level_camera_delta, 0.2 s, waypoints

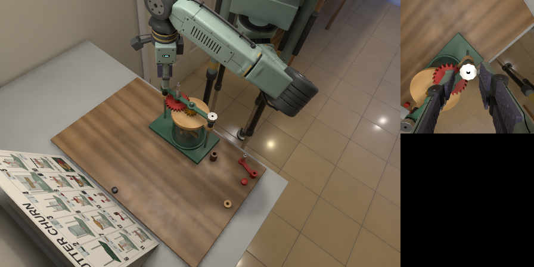R -41 576 563, 1 100 0, -13 0 99, 38. Base. Camera 807, 9 84 54, 99 -11 0

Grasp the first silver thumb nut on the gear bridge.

R508466495500490500500
